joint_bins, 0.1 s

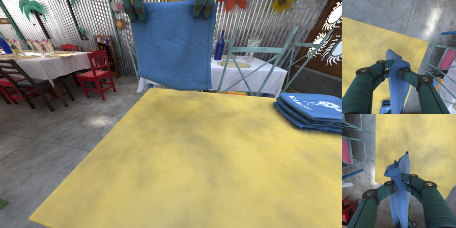R joints 116 42 -89 74 -73 82 55, 555 -69 1105, 18 1 -98, -98 0 -18, 2, tips 0 -6 145, 12 11 147, -12 14 145. L joints 105 41 -70 74 -88 94 56, 556 78 1099, 17 0 -99, 99 -1 17, 0, tips 0 -1 143, 12 -17 146, -12 -19 145. Torso joints 484. Base. Head 0 35. Camera 196 0 1058, 82 0 -57, 0 -100 0

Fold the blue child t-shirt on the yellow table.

128 128 128 128 128 128 128 1 128 128 128 128 128 128 128 128 128 128 128 128 128 128 128 128 0 128 128 128 128 128 128 128 128 128 128 128 128 128 128 128
